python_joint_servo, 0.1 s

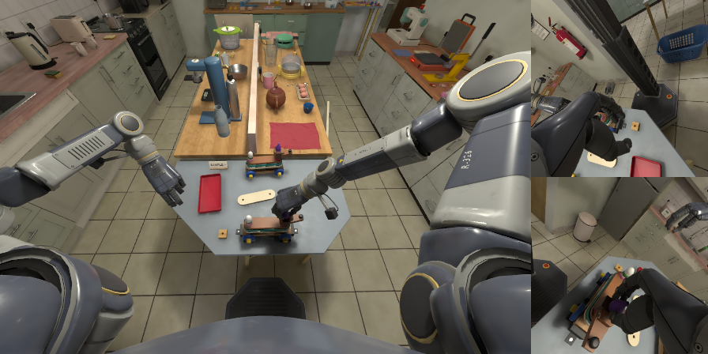R joints 24 104 -146 99 6 22 64, 368 -74 190, 0 1 -100, -16 99 1, 18, tips 15 29 124, 23 61 125, 6 64 125, -10 43 56, -22 42 50. L joints 62 84 -98 79 118 -99 -119, 389 304 282, 0 0 -100, 74 68 0, 35, tips 15 -21 124, 24 -72 125, 6 -72 125, -10 -40 66, -22 -39 60. Torso joints 762. Base. Head 0 54. Camera 106 0 793, 58 0 -82, 0 -100 0
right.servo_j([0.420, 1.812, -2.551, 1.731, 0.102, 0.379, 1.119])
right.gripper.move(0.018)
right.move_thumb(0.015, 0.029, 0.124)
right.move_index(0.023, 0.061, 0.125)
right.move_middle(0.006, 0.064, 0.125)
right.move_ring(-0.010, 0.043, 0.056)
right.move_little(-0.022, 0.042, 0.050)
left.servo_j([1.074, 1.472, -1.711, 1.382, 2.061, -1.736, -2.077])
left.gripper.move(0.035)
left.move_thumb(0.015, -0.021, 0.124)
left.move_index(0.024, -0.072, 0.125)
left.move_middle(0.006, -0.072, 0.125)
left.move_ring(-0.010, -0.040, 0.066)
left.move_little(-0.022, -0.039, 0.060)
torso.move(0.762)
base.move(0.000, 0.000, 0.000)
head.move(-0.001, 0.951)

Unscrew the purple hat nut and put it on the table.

right.servo_j([0.358, 1.744, -2.457, 1.539, -0.268, 0.751, 1.125])
right.gripper.move(0.003)
right.move_thumb(0.017, 0.057, 0.114)
right.move_index(0.022, 0.049, 0.121)
right.move_middle(0.006, 0.053, 0.121)
right.move_little(-0.021, 0.041, 0.051)
left.servo_j([1.073, 1.471, -1.711, 1.379, 2.060, -1.737, -2.079])
left.gripper.move(0.036)
left.move_thumb(0.015, -0.022, 0.124)
left.move_ring(-0.010, -0.040, 0.067)
left.move_little(-0.021, -0.039, 0.059)
head.move(-0.002, 0.949)
